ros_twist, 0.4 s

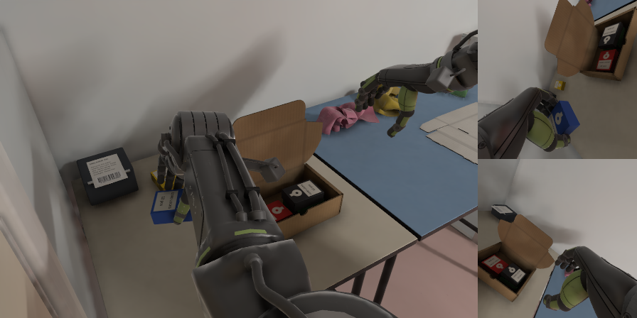R 501 -131 260, 28 -1 -96, 94 -20 27, 63, tips 15 8 125, 21 86 125, 4 86 125, -12 85 122, -27 86 110. L 661 229 200, 27 25 -93, -68 73 0, 50, tips 15 -11 125, 21 -76 126, 4 -77 125, -12 -76 121, -28 -73 109. Base. Camera 273 494 616, 56 -59 -59, -74 -67 -3

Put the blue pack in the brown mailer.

right_twist: {linear: {x: 0.086, y: -0.054, z: -0.039}, angular: {x: 0.21, y: -0.04, z: -0.07}}
right_gripper: {position: 0.053}
right_thumb: {thumb_x: 0.000, thumb_y: 0.012, thumb_z: 0.000}
right_index: {index_x: 0.000, index_y: -0.014, index_z: 0.000}
right_middle: {middle_x: 0.000, middle_y: -0.011, middle_z: 0.000}
right_ring: {ring_x: 0.000, ring_y: -0.015, ring_z: 0.000}
right_little: {little_x: 0.001, little_y: -0.013, little_z: 0.000}
left_twist: {linear: {x: -0.040, y: -0.213, z: -0.085}, angular: {x: 0.06, y: -0.03, z: 0.51}}
left_gripper: {position: 0.035}
left_thumb: {thumb_x: 0.000, thumb_y: 0.000, thumb_z: 0.000}
left_index: {index_x: 0.000, index_y: 0.000, index_z: 0.000}
left_middle: {middle_x: 0.000, middle_y: 0.000, middle_z: 0.000}
left_ring: {ring_x: 0.000, ring_y: 0.000, ring_z: 0.000}
left_little: {little_x: 0.000, little_y: 0.000, little_z: 0.000}
cmd_vel: {linear: {x: 0.000, y: 0.000}, angular: {z: 0.000}}
